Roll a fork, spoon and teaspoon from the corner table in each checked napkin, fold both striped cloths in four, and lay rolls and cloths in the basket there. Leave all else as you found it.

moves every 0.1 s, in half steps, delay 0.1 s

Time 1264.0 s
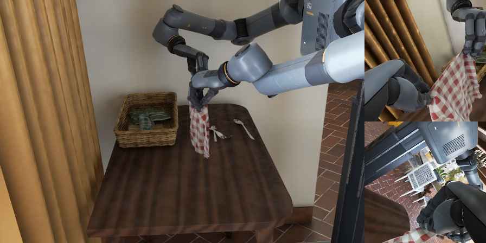C524 R511597543507588452586470458000t514544623i524548624m506554627r487549621e556572620 L511597495486592536589527464000t517452622i524442627m506450626r487452621e585536396

R494504503494490519500 L492504499503472488500
R492506503494490517500 L492504501501472488500
R493506505494492517500 L494504501501472488500
R493506505496492517500 L494506499503472488500
R493506505496490517500 L492506501503472488500
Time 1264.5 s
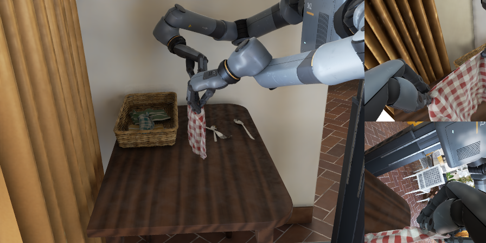C524 R508599543497585447593483468000t514544623i523547624m506554627r487548620e557573620 L509598495488593534598517490000t517453622i524442627m506450626r487452621e580540397

R494506503494490517500 L492506499501472488500
R494506505494492515500 L492506499501474490500
R496504504497494508500 L496504498501484494500
hold
hold
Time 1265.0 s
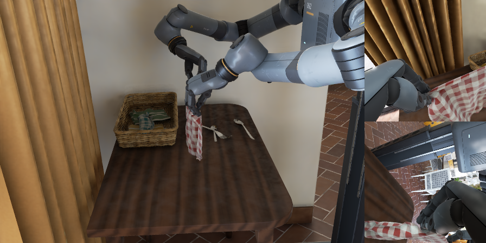C524 R506600544491582443597494476000t513545623i523546623m506555628r487549620e558573620 L507600496489593534599507513000t517453623i524442627m506450626r487452621e574544400

hold
hold
hold
L500500500
hold
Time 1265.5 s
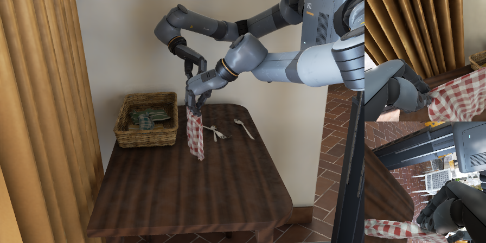C524 R506600544491582444597495476000t513545623i523546623m506555628r487549620e558573620 L507600496489594534599507513000t517453623i524442627m506450626r487452621e574544400

hold
hold
R500500502
hold
hold
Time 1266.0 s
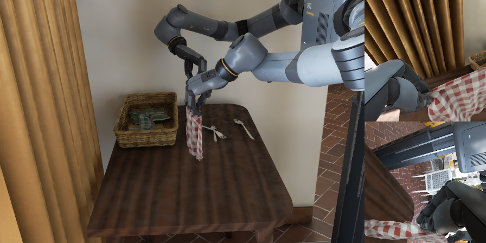C524 R506600544491582444597495476000t513545623i523546623m506555628r487549620e558573620 L507600496489594534599507513000t517453623i524442627m506450626r487452621e574544400

hold
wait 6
R502518504e507500505 L502518498500502498500
R505534506 L504536500500502496500
R507538505 L508540499500502496500
R511538507 L510538497500502496500e502508500
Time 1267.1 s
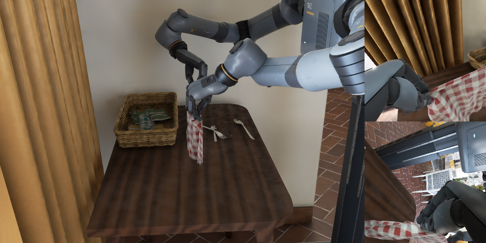C524 R507605544491582444597495476000t513545623i523546623m506555628r487549621e559574621 L508604496491594534599505513000t517453623i524442627m506450626r487452621e574546401

R517534506 L516534498499502494500
R523530505 L522530499497502494500
R529528503 L530530499498502496500
R532528502 L534528498498502496500
R536526502 L536528498497502494500
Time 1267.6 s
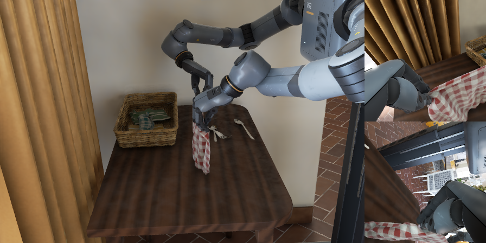C524 R514615544491582444597495476000t513545623i523546623m506555628r487549621e565578623 L514614496496595532599500511000t517453623i524442627m506450626r487452621e575550401

R536526502 L534528498497502494500
R533528504 L532528498497502494500
R531528505 L532528498
R530528503 L532530498498502496500
R532528502 L530530499498502496500
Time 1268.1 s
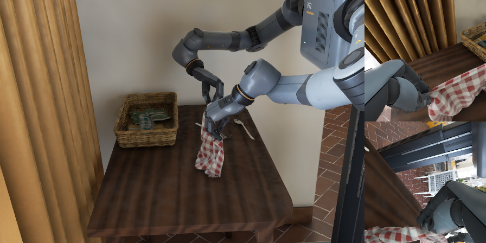C524 R522622544491582444597495476000t513545623i523546623m506555628r487549621e572581626 L523621496501595530599496510000t517453623i524442627m506450626r487452621e577554400

R531528505 L530530499498502496500
R531528505 L532528500e506510499
R530528503 L532528500498502496500
R530528503 L530528499
R530526503 L530530499498502496500
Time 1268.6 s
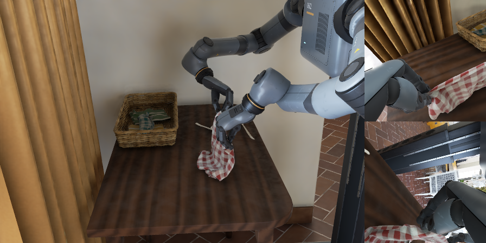C524 R530629545491582444597495476000t513545623i523546623m506555628r487549621e577582628 L530628496503596528599494509000t517453623i524442627m506450626r487452621e578557400

R532528502 L532530498
R533528504 L532528498498500496500
R531528505e523498511 L532528498498500496500
R530528503 L530528499498502496500
R530528503 L530530499498502496500
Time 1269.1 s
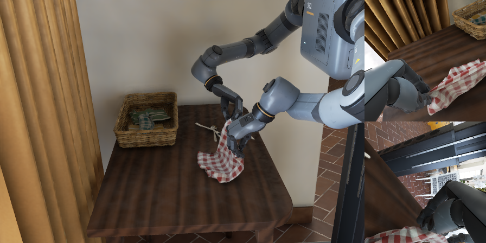C524 R538636545490582444597495476000t513545623i523546623m506555628r487550621e583584630 L539636496506596526599491509000t517453623i524442627m506450626r487452621e580562401

R530528503 L530530499498502496500
R531528505 L532528498498502496500
R530528503 L532528498498502496500
R532528502 L532530498498502496500
R530526503 L530528499496502496500e502512504
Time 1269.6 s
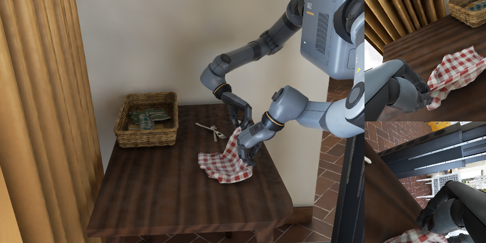C524 R546644545491582444597495476000t513545623i523546623m506555628r487549621e589585631 L547643496510597524599488508000t517453623i524442627m506450626r487452621e583567402

R531528505 L532528498496502496500
R533528504 L532528500498502496500
R533526504 L534528500497502494500
R533524504 L532526498
R535526504 L534526498498500496500
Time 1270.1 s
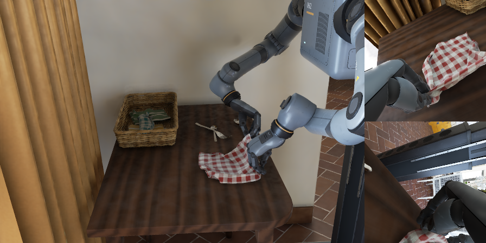C524 R556652545491582443597495476000t513545623i523546623m506555628r487550621e596586632 L556651496513597521599485507000t517453623i524442627m506450626r487452621e585572403

R534526502 L534526498
R530522503 L532524498498502498500
R521514504 L520514498498502498500e500504502
L510506499
L502502498
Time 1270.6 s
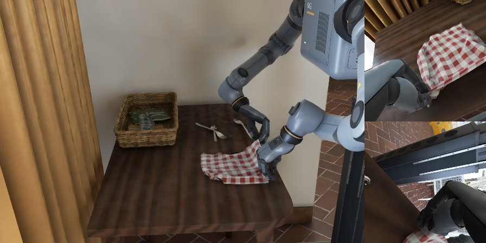C524 R562656545491582443597495476000t513545623i523546623m506555628r487550621e600586633 L562656496515597519598484507000t517453623i524442627m506450626r487452621e587575404

hold
L502502498
R506506501 L506508497
R510512503 L510514499498500500500
R510516503 L512516499496500500500
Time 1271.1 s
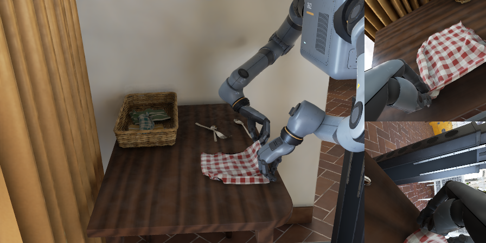C524 R563657545491582444597495476000t513545623i523546623m506555628r487549621e600586633 L563657496515597519598483508000t517453623i524442627m506450626r487452621e587575404

R510516503 L512516499496502498500
R510516503 L512518499
R510516503 L512516499498500500500
R508510503 L508510497498500500500
hold
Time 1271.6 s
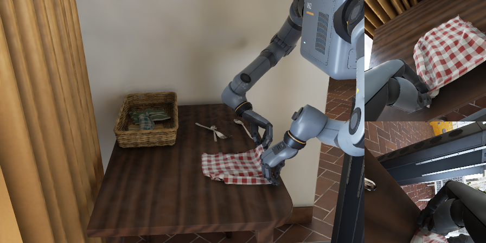C524 R565662545491582443597495476000t513545623i523546623m506555628r487549621e602587632 L565661497515598516598484508000t517453623i524442627m506450626r487452621e588579406

L502502498
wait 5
Rt508527487i499486493m500485492r500497498 Lt504474486i498525489m500510494r500499500
R500498504t506513494i500499499m500495495r500504500 Lt502489494i499513495m500499499r499493501
R502498504t504492499i501514501m500507496r499510500 L504500496t500510500i501495499m500492499r499487501
R503498506t502481501i502516500m500511498r499513500 Lt500519501i501488499m500479502r499485500
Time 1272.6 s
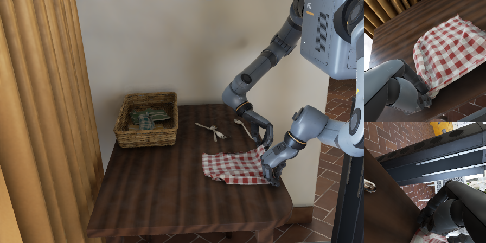C524 R565662545491582444597495476000t513546622i524549624m506557627r487553621e602587632 L566661497515598516598483508000t517455623i524444626m506450625r487448622e588579406

R502498504t502478501i501515501m500513498r499511499 L504500498t500521501i501488498m500482500
R504498502t502486501i501511501m500508500r499510500 L504500500t500513501i501491499m500490499r499492499
Rt502495500r500505500 L504498500t500505500i500497500r500495500
hold
R502500500m500499500 Lt500499500m500501500
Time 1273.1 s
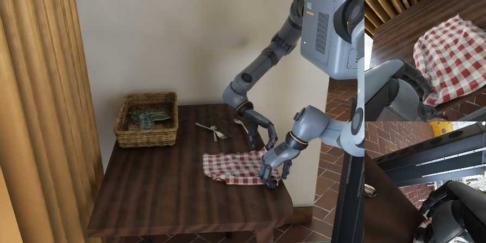C524 R566661546491582443597494476027t517525623i525567625m506569625r486568621e602586633 L567661496515598516598483508027t517475624i525432625m506431625r486433621e589579406

hold
hold
hold
R501490506 L502492500
R501480512 L502486498
R502478516 L502482498
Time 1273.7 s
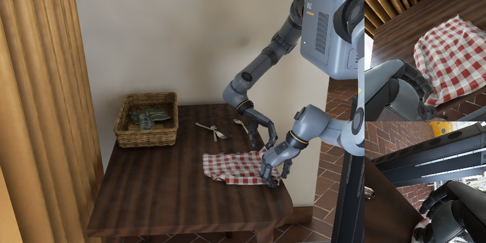C524 R566659547491582443597494476026t517525623i525568625m506568625r486568621e603584634 L567659496515598516598483508025t517474624i525432625m506432625r486432621e589578405

R500480516 L500482498
R498480516500502500500 L500484498
R498480516502506500500 L500484496
R498480516506514495500 L500484496
R496480515507522493500 L500486496500502500500e493486495
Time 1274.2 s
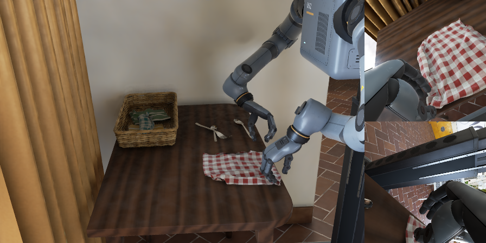C524 R566654552489583445596494472026t517525623i525568625m506568625r486568621e605580637 L567655495515598516598483508025t517474624i525432625m506432625r486432621e590576404

R494480515509526491500 L497486492500508502500
R492482517509528491500 L495486491499514506500
R490482519509528491500 L495486491499516506500
R488482517509528491500 L492488487501518506500
R486482518509528493500 L488488481501518508500
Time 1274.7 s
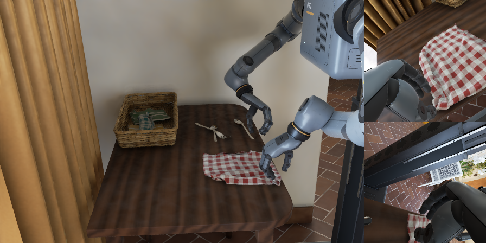C524 R563649557483589457583490446026t517525623i525568625m506568625r486568621e609572641 L565651492513598514599488495025t517474624i525432625m506432625r486432621e590568400

R484482520509526493500 L484486480501518508500
R482482520509526491500 L481488478501518506500
R480484520509528491500 L479488474499518506500
R478484521509528491500 L477488472499518506500
R476484523509526491500 L474488471501518506500
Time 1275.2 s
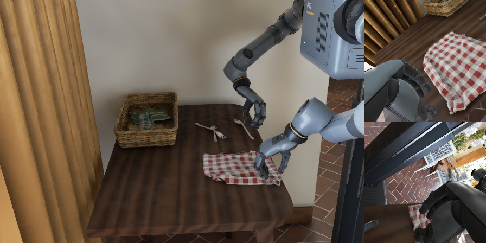C524 R559644563481593469568489427026t517525623i525568625m506568625r486568621e611567644 L560648486509599511598494480025t517474624i525432625m506432625r486432621e591559397

R476484523509526491500 L472490469501518508500
R476486521509526493500 L474492469501516508500
R485492514506516497500 L486496482500510504500
L495498494
hold
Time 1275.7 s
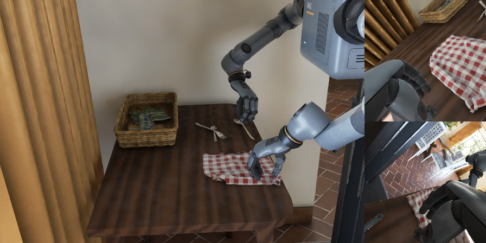C524 R553641568482596480551492415026t517525623i525568625m506568625r486568621e612562645 L555646480505599511594499467025t517474624i525432625m506432625r486432621e594549394

R500500500
R500500500500502498500 L498500500t500503500i500498500m500498500r500497500
R501500508502514496500 L491500507498496500500t500508500i501492500m500492500r499492500
R500500516503526494500 L484500516494494501500t500513500i501487500m500487500r499487500
R500500518503532492500 L482500522494494503500t500516500i502484500m500484500r499485500e469526512
R500502518501534492500 L484500520494492503500t500518500i502483500m500483500r498483500
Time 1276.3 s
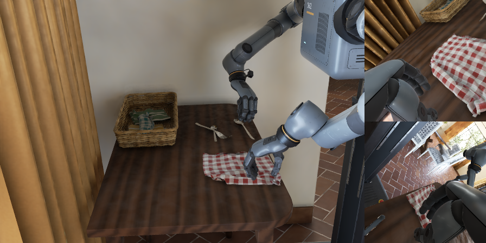C524 R554641570483597483542491410026t517525623i525568625m506568625r486568621e613560646 L553646481504599509595499469041t517482624i526424625m506425625r485424621e592551395

R500502518501534492500 L484502518494492503500t500518500i502483500m500483500r498483500
R500500518503532492500e513472505 L486502518494494503500t500513500i501486500m500484500r499486499
R502500518503532492500 L486500516494494503500t500510499i501491499r499491499
R500502518503532492500 L484500516496492500500
R500504520503534492500 L486502518496492500500i500499500r500498500
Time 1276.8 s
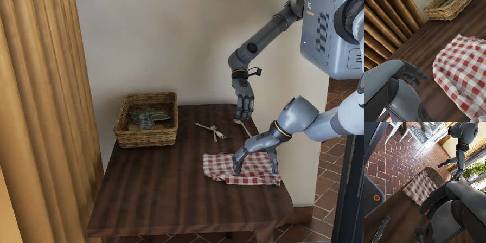C524 R554642575487599490511491401026t517525623i525568625m506568625r486568621e618553647 L548646486502600504597499476090t517506624i529399625m506399625r483400621e585558398

R500504520503532492500 L488502516494494503500
R500502518503532492500 L487502514494494503500
R500502518503532492500 L487502514494492503500
R500504518503532492500 L489502513494492503500
R500506518503534492500 L491502513494494503500
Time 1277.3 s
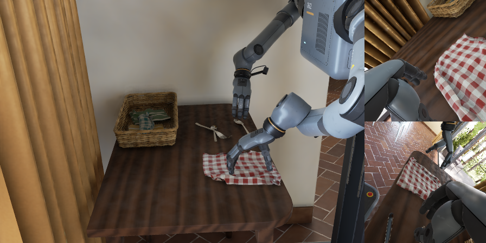C524 R554643581493600496479495402026t517525623i525568625m506568625r486568621e622548647 L545647490500600500599500483094t517508623i529398625m506398625r482398621e580565402

R500506518503534492500 L491504511496494502500
R500504518503532492500 L491504509496492502500
R502504518502532496500 L491504509494492501500
R502506520502534498500 L493504509494494501500e480516520
R502510520502536500500 L495504509494494503500
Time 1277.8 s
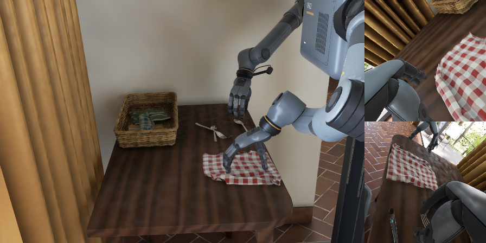C524 R554644586500600499449499414026t517525623i525568625m506568625r486568621e630549645 L542648493499600495599500490094t517508623i529398625m506398625r482398621e576571407

R502512518500534500500 L495504507494492503500
R502512518500534500500 L495506507496492502500
R500514518500534500500 L495506507496494502500
R502516516500534500500 L496506504494494503500
R502518518500534500500 L498506502494492501500
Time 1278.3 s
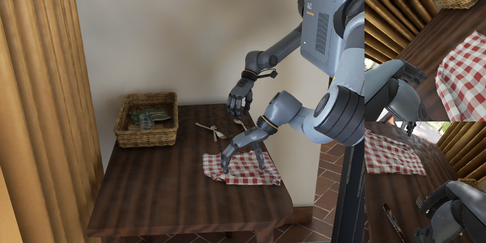C524 R554647591500600500424500435026t517525623i525568625m506568625r486568621e646560636 L541649495497599490600502496094t517508623i529398625m506398625r482398621e573576412

R502518518500534500500 L498506502496494500500
R502520518500534500500 L498508502496496502500
R500520516502534502500 L500512500
R500522516502534500500 L500518500
R502522516500534500500 L500524500
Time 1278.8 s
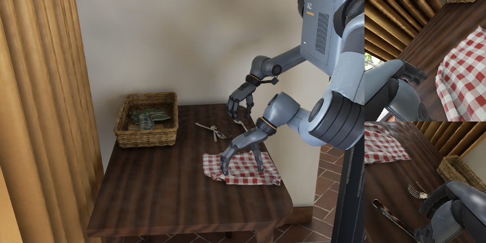C524 R555652596500600500407500464026t517525623i525568625m506568625r486568621e659573620 L540651495497599486600504501094t517508623i529398625m506398625r482398621e572579415

R500520516500530500500 L500524500
R501512510500518500500 L502514500
R500504504
hold
hold
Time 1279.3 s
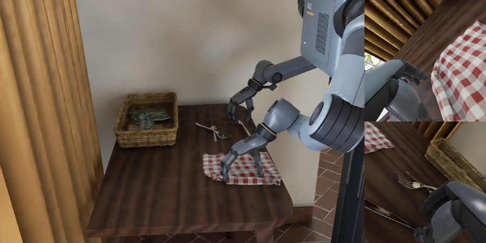C524 R555656599500600500401500484026t517525623i525568625m506568625r486568621e663580607 L540656495497599486600503501094t517508623i529398625m506398625r482398621e573581416

Ri500501500 L500500500
Rt500497501i501506501m500497498r500499500
Rt499485502i501518502m500484486r501490495
Rt500473501i503529500m500479471r502477477
Rt500470498i503528498m500482461r501474458
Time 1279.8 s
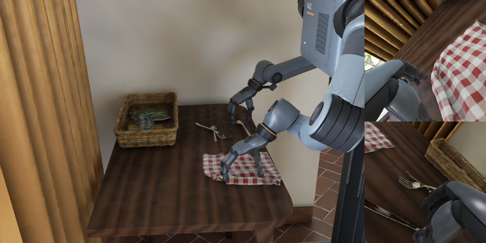C524 R555656599500600500401500484036t517516625i527581627m506556615r486561617e663580607 L540656495497599486600503501094t517508623i529398625m506398625r482398621e573581416

Rt501477497i502519497m500492468r500485455
R500500500500502500500t500487497m500497484r500496472
Rm500499494r500500491
Rm500500497r500501497
Rm500501497
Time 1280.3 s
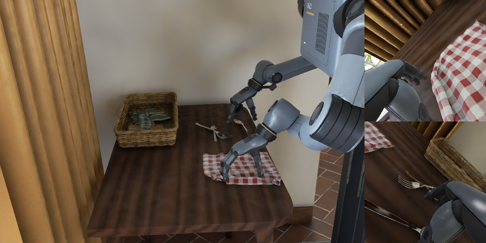C524 R555656599500600500401500485070t517487622i529604624m506543577r487540568e663580607 L540656495497599486600503501094t517508623i529398625m506398625r482398621e573581416

hold
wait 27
R500500500500498500500t500510502i500496501 L500510500e494500505
R500500500500496500500t500515502i499491501 L500518500
R500500502500496500500t500516501i499489500 L498520500
R500500502500496500500t500512500i499491499 L500518500
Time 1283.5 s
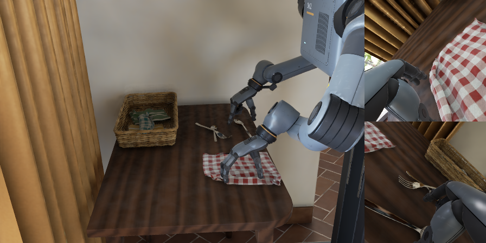C524 R555656599500600500401500483059t517496624i528599626m506544575r487541567e662580608 L540658495497599486600504501094t517508623i529398625m506398625r482398621e572581416

R500500502500496500500t500511500i499491499 L500516500500498500500
R500500500500496500500t500513500i499489500 L500516500
R500502500500496500500t500514500i499488500 L500512500
R500502500500496500500i499488500 L500508500
R500500502500496500500t500507500i499488500 L500506498
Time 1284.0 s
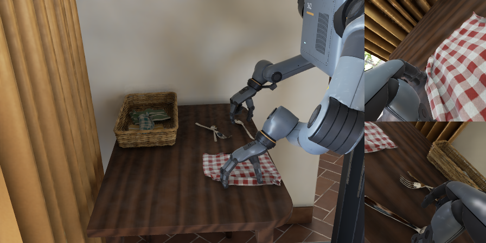C524 R555657599500600500402500480029t517517624i527581625m506544575r487541567e662579610 L540662495497599486600504502094t517508623i529398625m506398625r482398621e573583418

R500500502500496500500t500506500i499489500 L502504498500498500500
R500502500500496500500t500499500i500497500 L501504494500496500500
R500502500500496500500t501511498i499488497m500500498r500500498 L501504492500496500500
R500502500500496500500t500503500i500497500m500500501r500499500 L500502486500496500500
R500502500500496500500t500507498i499493498m500500499r500500499 L500502484500496500500t500499501
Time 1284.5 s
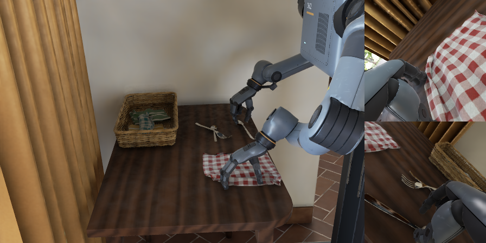C524 R555657600500600500403500476014t517525623i525566624m506544574r487541567e661577613 L540663495498599486600503504094t517509623i529398625m506398625r482398621e573584418

R500502500500496500500t501516495i499485495m500500497r500500497 L498502482500496502500
R500502500t499498501i500503501m500500501r500500501 L497502478498496502500
R500506500500498500500m500500502r500500502 L497502476498496500500t500498501e503488490
R500508498r500500502 L499502476500496500500e503486488
R500510498 L497502474500496502500t500498501e507488487
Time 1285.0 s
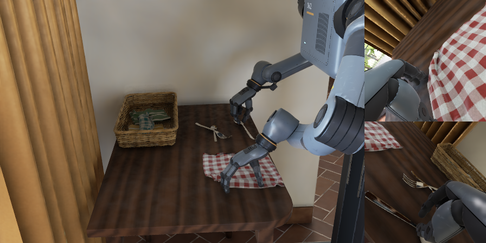C524 R555658600500600500404500473006t517531623i525562624m506544575r487540566e660577615 L540663490498599486600503508095t517509623i529398625m506398625r482398621e575582415

R500510500 L497502474500496502500e509490487
R500506500 L500502482t500497501
hold
R500500500
hold
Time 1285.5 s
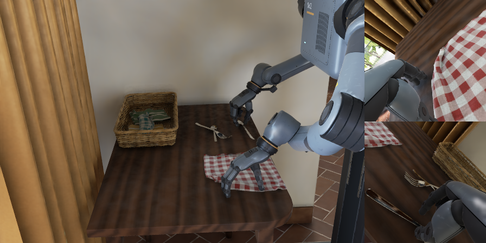C524 R555660600500600500404500473011t516527624i525565625m506544575r487540567e659578615 L540663485498599487599503510093t517508623i529398625m506398625r482398621e576579412

R500500500500502500500 L500498498t500497501i500502500m500502500r500503500
R500500500500508500500 L500472498t500493501i499507500m500508500r501509500
R502500500500514500500 L498446498500506500500t500490500i499510500m500511500r501512500
R502500500500518500500 L500446498502516500500t500491499i499510499m500511499r501512500
R502500500500518500500 L504462496504524498500t500492499i499510500m500512500r501512500
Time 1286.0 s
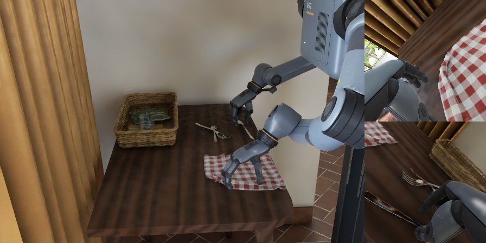C524 R555660600500600499402500480011t516527624i525565625m506544575r487540567e661579611 L539655485498599487600503507075t517499624i528408625m506407625r483409621e576576410

R502502500500518500500 L503472494504528498500t500491500i499510500m500512500r501512500e505450471
R500502500500518500500 L503476490504528498500t500488500i499511500m500512500r501512500e507446471
R500502500500518500500 L505478487506528497500t500489500i499511500m500512500r501512500e515444470
R500502500502518500500 L506480485506528497500t500490500i499511500m500510500r500505500
R500502500502516500500 L506482481506528497500t500491500i499506500m500505500r500504500
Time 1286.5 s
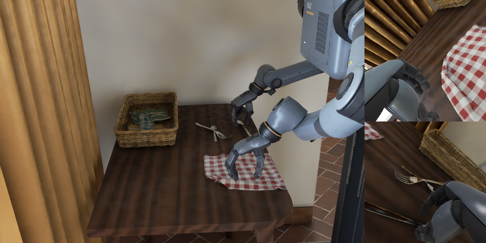C524 R556660600500600500400500497011t516527624i525565625m506544575r487540567e663584598 L540648483497600491598501480042t517484624i526425625m506426625r485428621e579563402

R500502498500514500500 L507486477506528495500t500499500
R500504500 L507488477506528495500t501489498i499508498m500505499
R500506500500504500500 L507490475506528497500t500497500i500501500m500501500
R500506500 L509492473504528498500t500491498i500505499m500502499
R500508500 L510494469504528498500t499502500i500497500m500499500
